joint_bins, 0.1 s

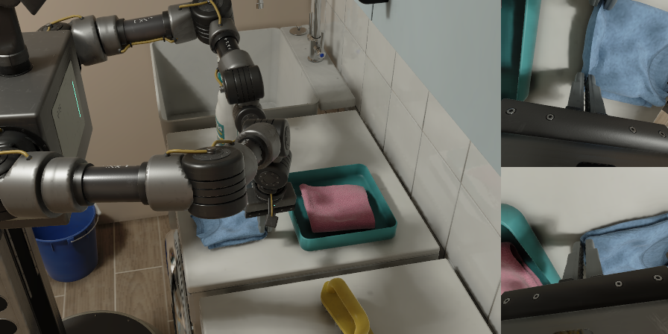R joints 98 17 -109 91 -63 14 65, 537 -87 34, -7 20 -98, -98 -19 3, 6. L joints 98 9 -108 94 -61 8 97, 515 16 33, 0 -21 -98, -98 -18 4, 4. Torso joints 699. Base. Camera 463 -1122 995, 3 79 -61, 100 -6 -3

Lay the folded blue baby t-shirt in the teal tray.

130 129 129 130 128 128 128 16 130 128 129 129 126 127 129 0 128 128 128 128
